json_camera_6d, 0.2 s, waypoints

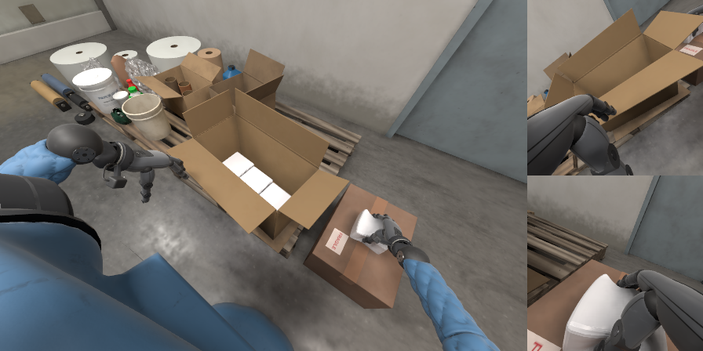R 420 213 745, -21 33 92, 59 -71 39, 92, tips 18 -3 123, 29 105 123, 6 107 123, -19 114 116. L -277 28 535, -9 69 72, -58 55 -60, 96, tips 17 13 122, 29 -106 124, 6 -107 125, -18 -107 121. Camera 990, 0 -58 -82
{"right": {"position": [0.420, 0.213, 0.745], "rotation": [-0.780, -0.625, 0.043, 0.589, -0.708, 0.391], "gripper": 0.092, "thumb": [0.018, -0.003, 0.123], "index": [0.029, 0.105, 0.123], "middle": [0.006, 0.107, 0.123], "ring": [-0.019, 0.114, 0.116]}, "left": {"position": [-0.277, 0.028, 0.535], "rotation": [0.808, 0.476, -0.347, -0.582, 0.551, -0.599], "gripper": 0.096, "thumb": [0.017, 0.013, 0.122], "index": [0.029, -0.106, 0.124], "middle": [0.006, -0.107, 0.125], "ring": [-0.018, -0.107, 0.121]}}

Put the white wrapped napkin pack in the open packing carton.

{"right": {"position": [0.418, 0.219, 0.747], "rotation": [-0.778, -0.627, 0.047, 0.589, -0.699, 0.405], "gripper": 0.074, "thumb": [0.018, 0.021, 0.125], "index": [0.028, 0.086, 0.128], "middle": [0.006, 0.096, 0.126], "ring": [-0.019, 0.112, 0.117]}, "left": {"position": [-0.277, 0.028, 0.535], "rotation": [0.808, 0.476, -0.347, -0.582, 0.550, -0.599], "gripper": 0.096, "thumb": [0.017, 0.013, 0.122], "index": [0.029, -0.106, 0.124], "middle": [0.006, -0.107, 0.125], "ring": [-0.018, -0.107, 0.121]}}
